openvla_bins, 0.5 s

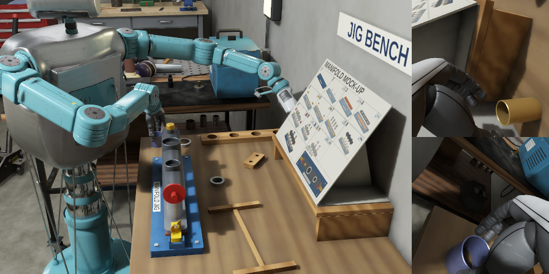R -184 -12 1597, 1 90 43, 24 -42 87, 56, tips 16 12 125, 21 82 126, 4 83 125. L 344 -49 1561, 58 71 40, -10 -43 90, 48, tips 15 -15 124, 21 -79 126, 4 -79 125. Base. Camera 713, -1 -90 -43

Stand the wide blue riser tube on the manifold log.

129 130 129 128 128 128 111 128 129 128 128 124 128 128 124 128 128 128 128 128 128 128 129 128 128 128 128 128 128 128 128 128 128 128 128
